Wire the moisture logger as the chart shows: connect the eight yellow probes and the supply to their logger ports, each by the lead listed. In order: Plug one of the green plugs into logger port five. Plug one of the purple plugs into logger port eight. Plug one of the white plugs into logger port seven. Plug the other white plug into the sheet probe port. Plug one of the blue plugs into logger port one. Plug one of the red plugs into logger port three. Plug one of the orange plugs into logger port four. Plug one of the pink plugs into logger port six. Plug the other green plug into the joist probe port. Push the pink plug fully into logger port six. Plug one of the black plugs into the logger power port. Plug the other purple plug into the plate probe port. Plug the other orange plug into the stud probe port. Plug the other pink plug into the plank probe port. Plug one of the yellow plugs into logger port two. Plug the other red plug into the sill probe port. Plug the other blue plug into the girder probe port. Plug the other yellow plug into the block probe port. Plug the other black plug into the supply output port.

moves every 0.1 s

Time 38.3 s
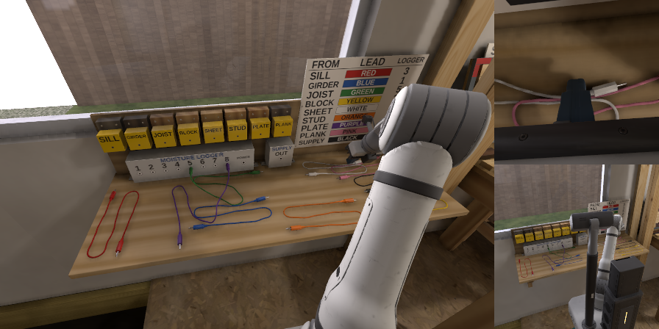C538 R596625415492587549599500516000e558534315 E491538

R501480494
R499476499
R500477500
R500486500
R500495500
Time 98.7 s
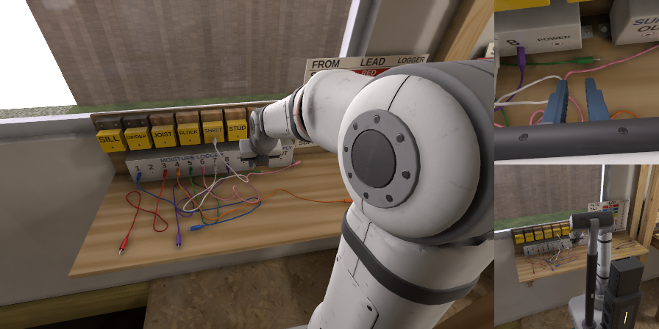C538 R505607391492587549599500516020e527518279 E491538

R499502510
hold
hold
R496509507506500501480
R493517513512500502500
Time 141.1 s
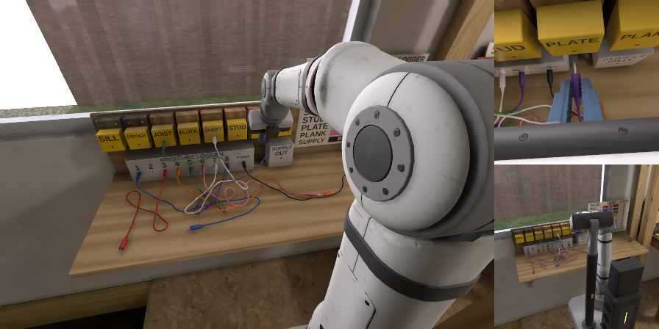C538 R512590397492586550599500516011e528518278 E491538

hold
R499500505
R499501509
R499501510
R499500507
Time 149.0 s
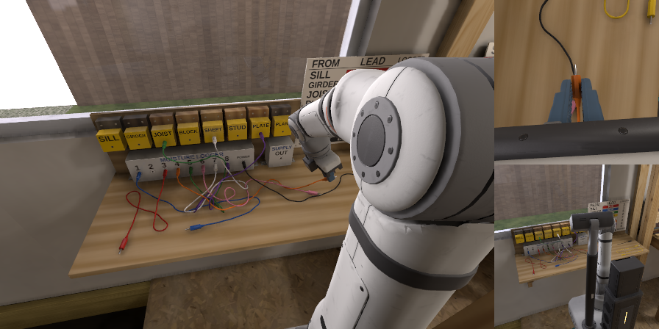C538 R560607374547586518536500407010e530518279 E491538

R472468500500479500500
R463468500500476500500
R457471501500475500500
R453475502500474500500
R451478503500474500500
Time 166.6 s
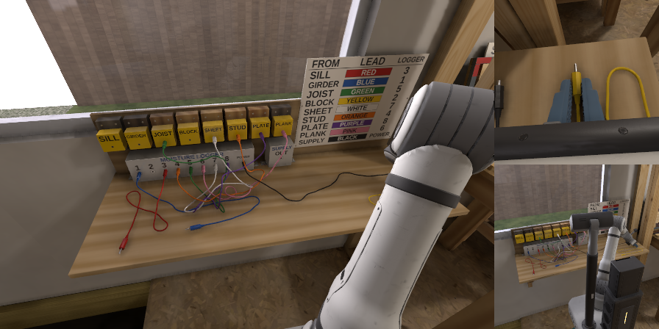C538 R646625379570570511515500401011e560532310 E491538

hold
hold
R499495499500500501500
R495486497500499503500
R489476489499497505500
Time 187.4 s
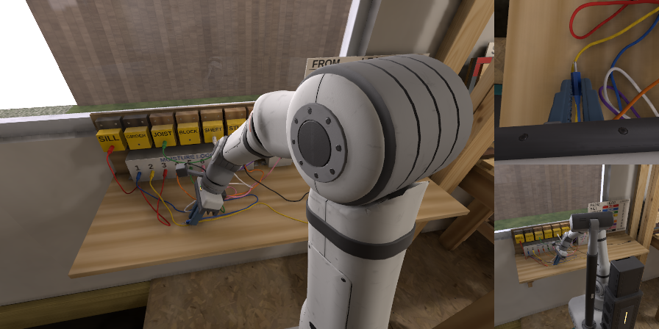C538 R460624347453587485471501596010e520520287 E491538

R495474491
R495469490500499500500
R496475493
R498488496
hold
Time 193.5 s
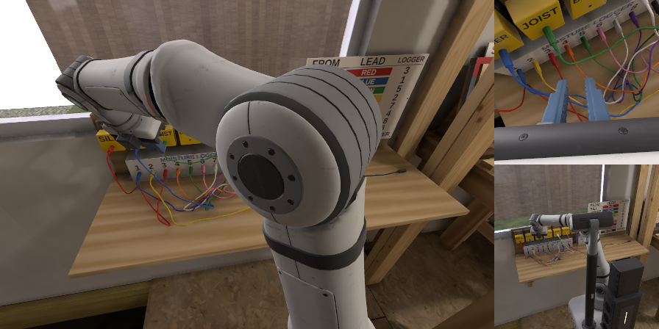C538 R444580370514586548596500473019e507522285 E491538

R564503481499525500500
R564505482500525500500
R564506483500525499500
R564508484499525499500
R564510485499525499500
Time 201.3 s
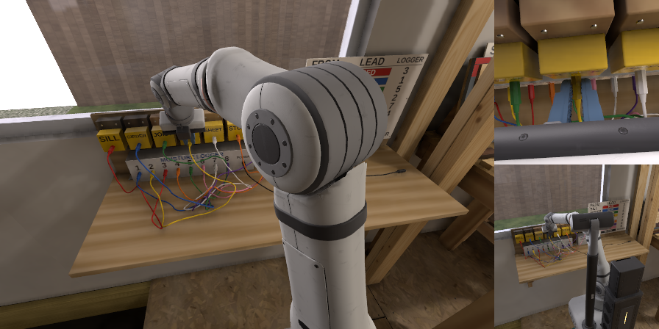C538 R454590397493587548599499515010e511523294 E491538

hold
R498502509
R498502510
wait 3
R499501505
R500500500
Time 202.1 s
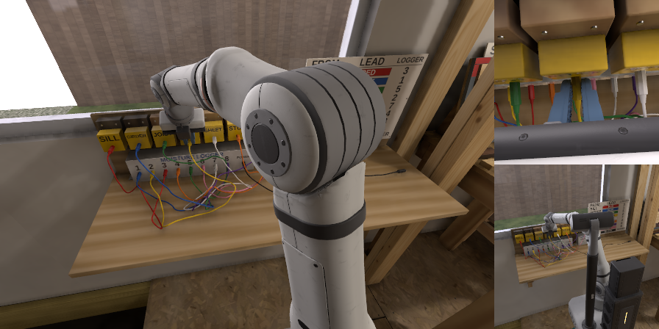C538 R454590397493587548599499515010e511523294 E491538

R500500499
hold
hold
R500500499500500500510
R500500499500500500509
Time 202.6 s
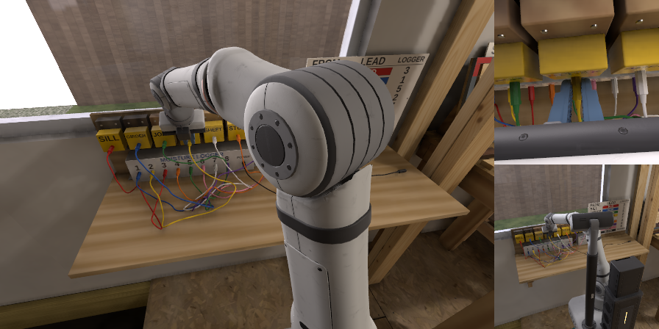C538 R454590396493586550599499515014e512522292 E491538

hold
hold
R501495496
R503487490
R511482483500503500500
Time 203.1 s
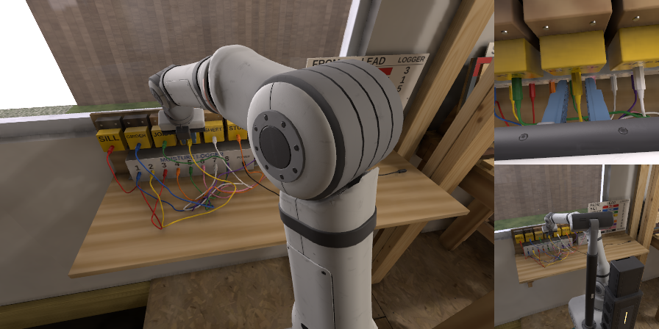C538 R455587394493586550599499515019e513522290 E491538

R523481479500508500500
R538483481499511500500
R552488487499513500500
R561494494500514500500
R563497497500514500500
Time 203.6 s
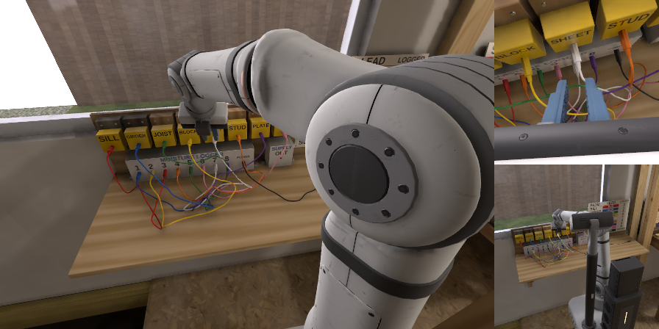C538 R477580386502586550600500496019e523518278 E491538

R564499500500515499500
R564501502500515499500
R564503503500515499500
R564503504500515500500
R564504505500515500500
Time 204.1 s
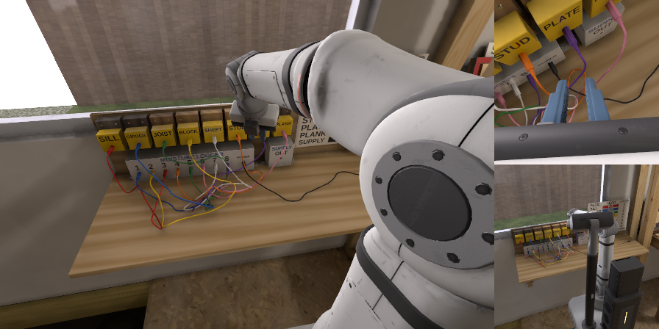C538 R510581386515587548595500469019e529518270 E491538

R564505506500515499500
R564507506500515499500
R564508507500514499500
R564508507500514499500
R563508508500515499500
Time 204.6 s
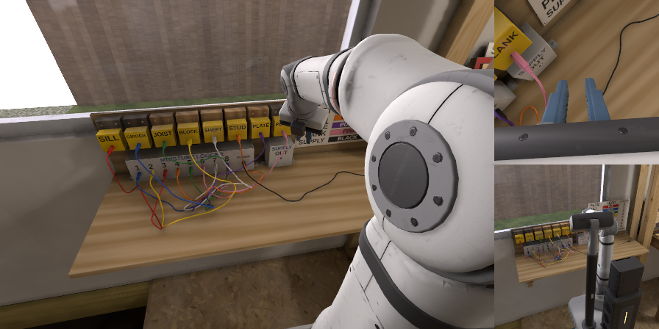C538 R544584389527587542584500446019e529518272 E491538

R563509508500515499500
R563510508500515499500
R563511508500515499500
R563512509500515500500
R562513509500514500500
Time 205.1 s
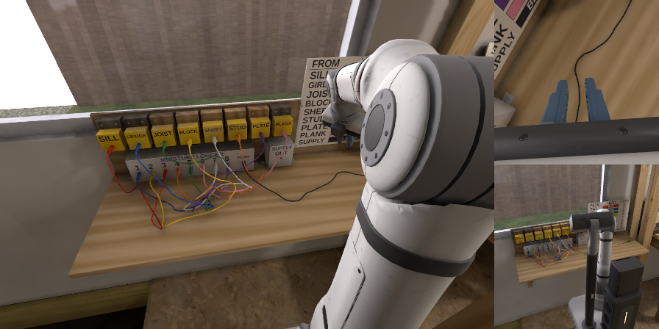C538 R577590392537587533566500425019e534519285 E491538

R562514509500514499500
R562516509500515499500
R561517509500515499500
R560519509500515499500
R558522509501514499500
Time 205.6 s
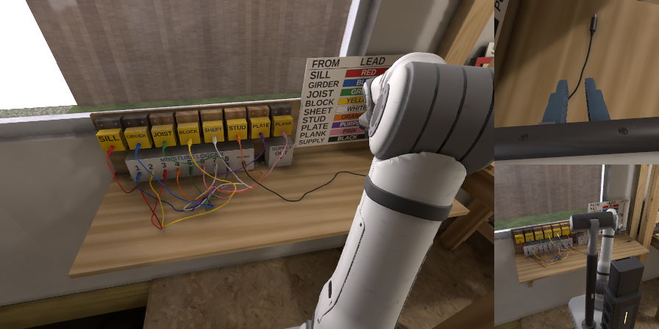C538 R609598396545587521544500410019e545525302 E491538

R554525508501513499500
R545526507500512499500
R534525506500510500500
R523523504500507500500
R512516502500504499500
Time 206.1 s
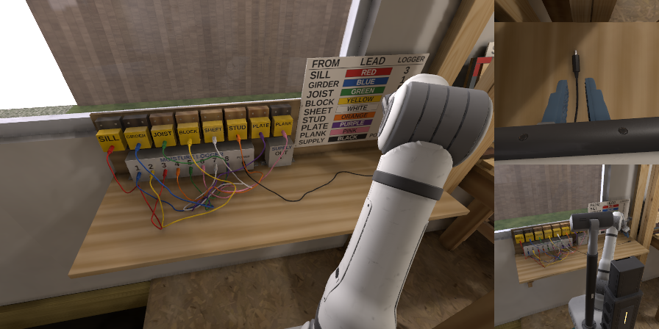C538 R630611399548587512525500403019e557534315 E491538

R504508501500502499500
hold
hold
hold
R507509502502500492500
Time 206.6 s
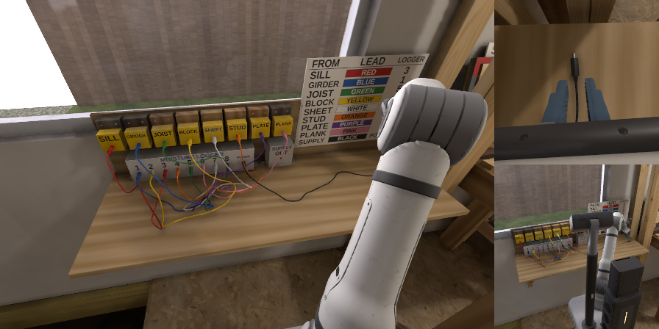C538 R632613399550586512524500403019e558535316 E491538

R513518504504501484500
R514524505505500482500
R512522505504500485500
R509519504502500491500
R506515503
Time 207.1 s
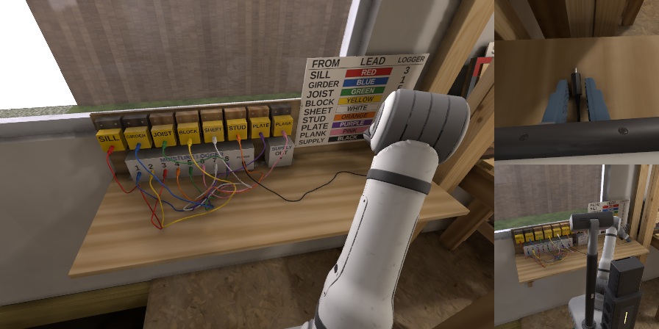C538 R638624402569570516523499403019e558538320 E491538

R503508501
hold
hold
R501501499500500500480
hold
hold
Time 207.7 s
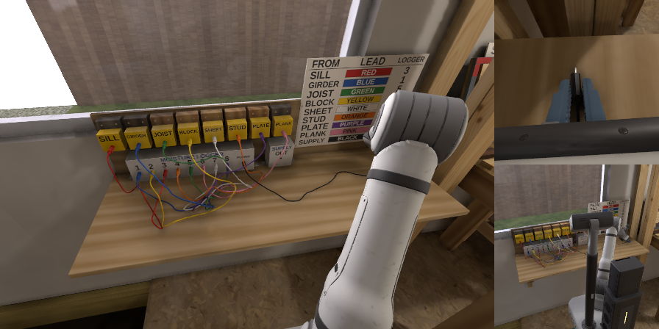C538 R639625402569570516523500403012e559538322 E491538

hold
R500501501
hold
R498495500500499501500
R495485500500497502500
R489474499499491503500
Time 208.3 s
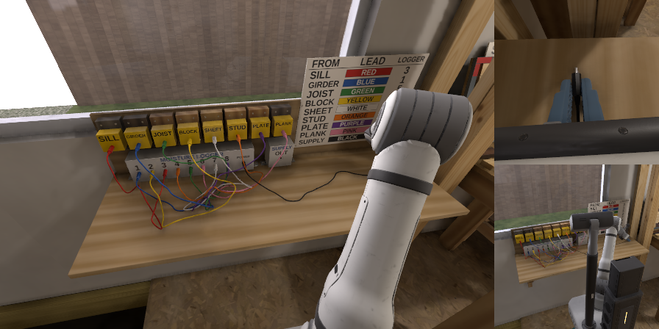C538 R637621402568571518527500404011e558537320 E491538

R481470497498484506500
R472470495497478508500
R465474493497476508500
R461479492496476508500
R458483491494476507500
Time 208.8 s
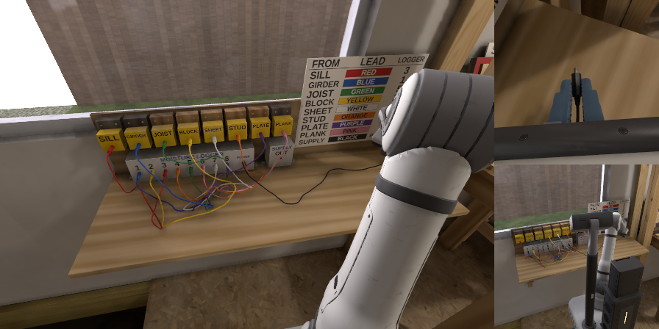C538 R620608398546581536562500422011e550527304 E491538

R457486491494475507500
R455489490494475506500
R454491490495475504500
R452492491498474502500
R452493490499474501500
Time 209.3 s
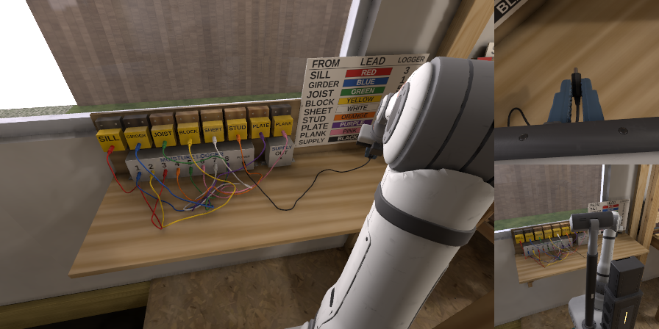C538 R596602393522586546591499458011e542521291 E491538

R452495490499474500500
R451497491500474500500
R450499491500474501500
R449501491499474501500
R448503492499475501500
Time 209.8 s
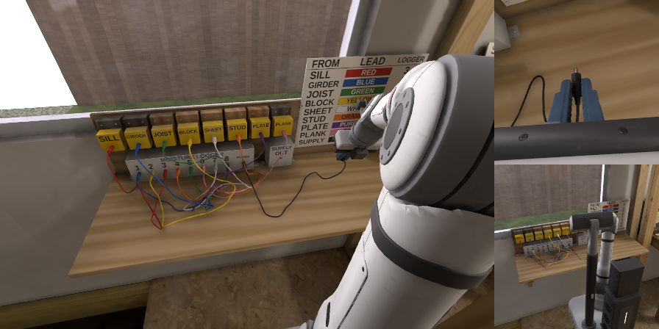C538 R570601389499587550600499503011e535519281 E491538

R446505493502481501500
R442509495506491501500
R442514499508497502500
R447519504510500502500
R458521509510500502500
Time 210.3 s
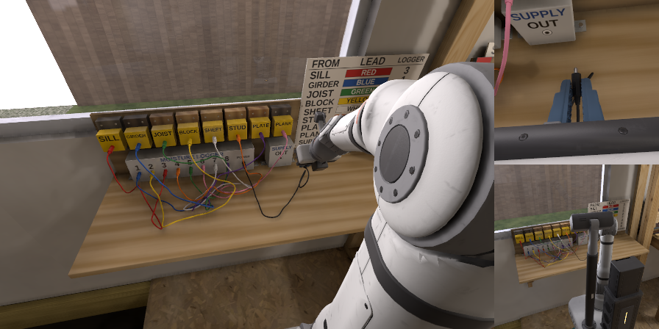C538 R542608389491579560599499515011e531518273 E491538

R470521511508500502500
R480519512507500502500
R486518511506500501500
R490514510504500501500
R495509511502500501500
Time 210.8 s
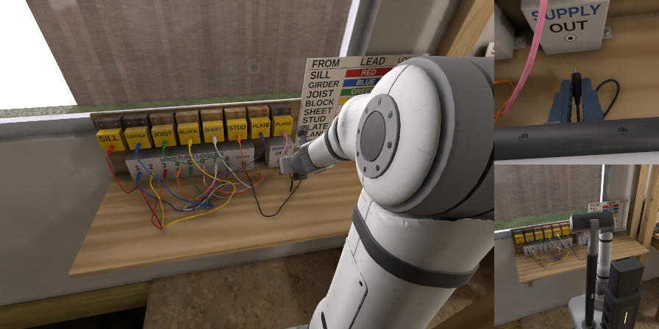C538 R533617395489572568599500515011e531518281 E491538

R497504511502500500500
R498504510502500500500
R499503507
R500501504
hold
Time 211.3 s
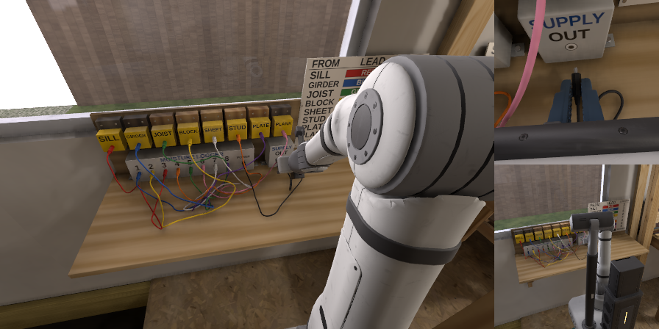C538 R532619399489571570599500515011e531519286 E491538

hold
R500500500
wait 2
R497496506
R495493511
R496495511
R498498508
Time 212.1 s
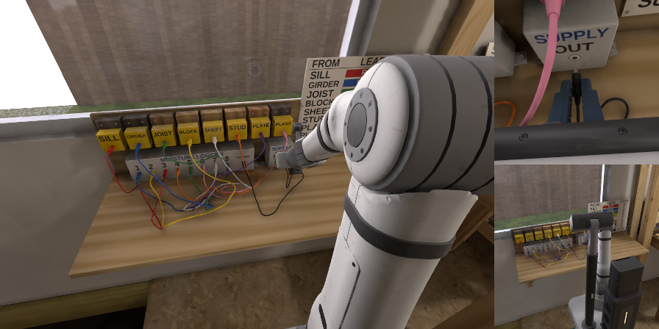C538 R531617402490571570599500515011e531520287 E491538

R498499506
R499500506
R499499506
R499500506
R499500505
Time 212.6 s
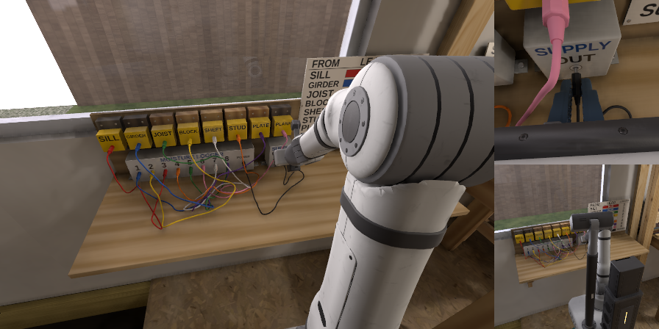C538 R530617406490571570599499515011e531520290 E491538

R499501506
R498501510
R498502512
R498502511
hold
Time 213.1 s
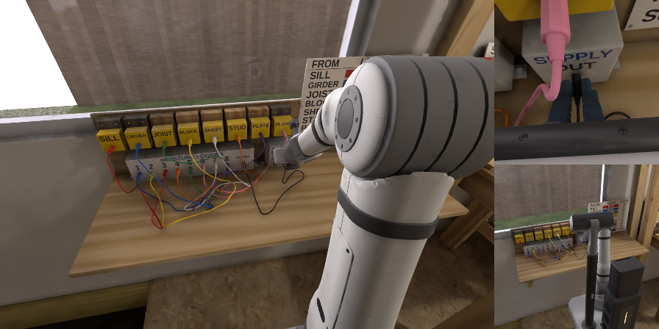C538 R530617408490571570599499515011e531521293 E491538

hold
R499499502
R500499498
hold
R500498498
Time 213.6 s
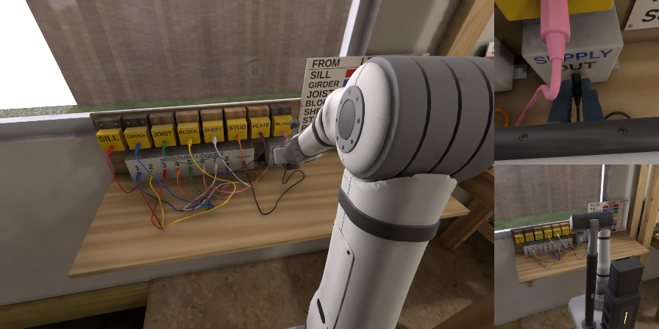C538 R530617408490571570599499515011e531521292 E491538

hold
hold
R500498498501499500510
R500498498501499500509
hold
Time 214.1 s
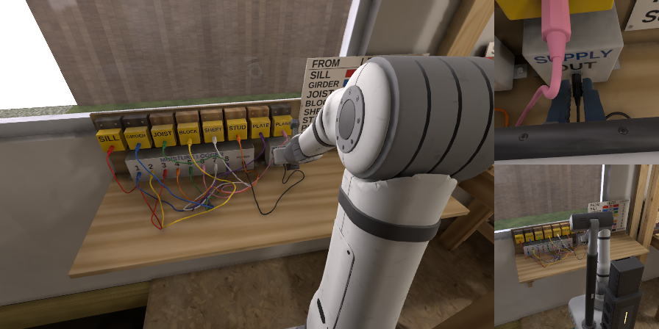C538 R530617407489570570599499516018e531520291 E491538

hold
R500500498
R501494491499500500500
R503487481498499500500
R504483471495495500500
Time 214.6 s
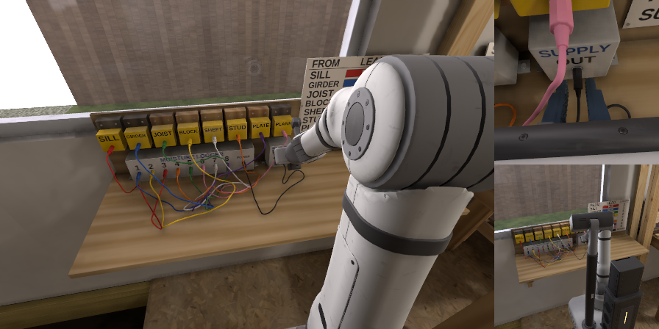C538 R530614403489571570599499517020e531519286 E491538

R505483464491492499500
R509480456488489497500
R513474449486487496500
R517469446487486496500
R519466448490486496500
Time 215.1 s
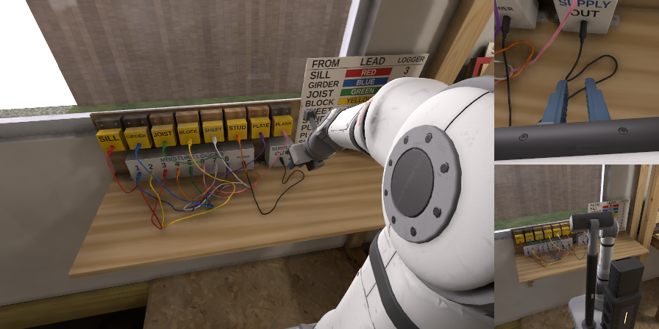C538 R536602379481584551593500536020e529518265 E491538

R522463453495486497500
R525460457498485499500
R529459461499485500500
R532458466500485500500
R536457474503485502500
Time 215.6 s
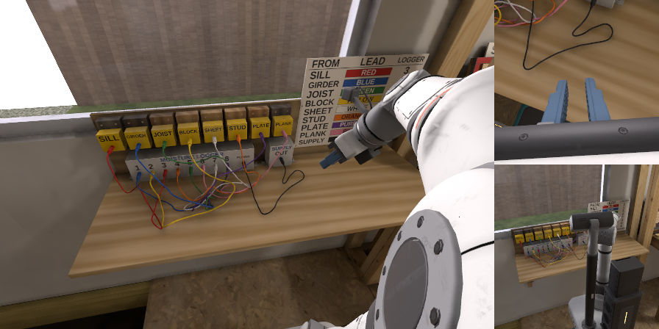C538 R550581357471587541581499558020e521519253 E491538

R541457483506485506500
R545464499510485510500
R546472515513486513500
R541486527512487513500
R531498531511489512500
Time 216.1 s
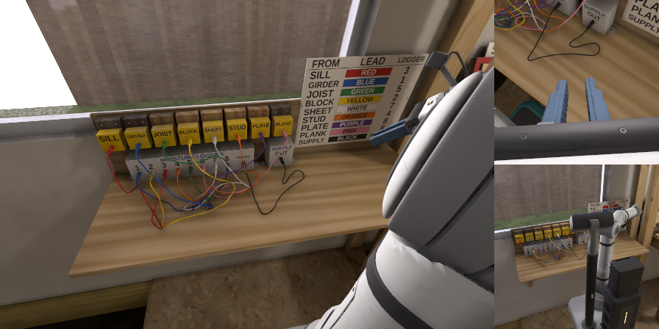C538 R572565357447572544564500577020e533518271 E491538

R518503524508493508500
R507501511504497504500
hold
hold
hold
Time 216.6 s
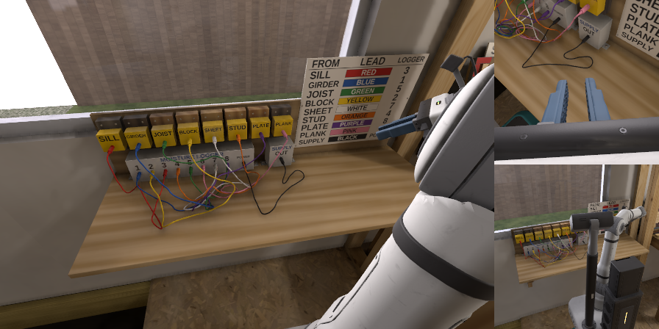C538 R577565363438564545559500581020e542519278 E491538

hold
hold
hold
hold
hold
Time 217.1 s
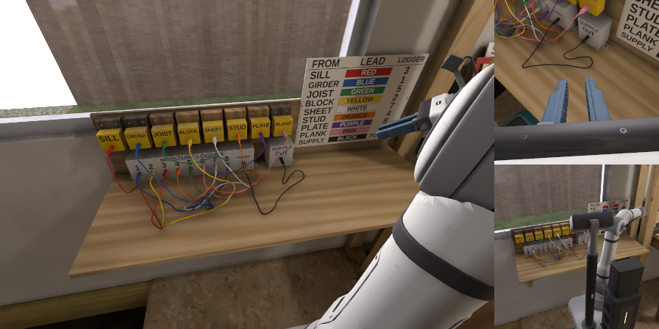C538 R577565363438564545559500581020e542519278 E491538

done
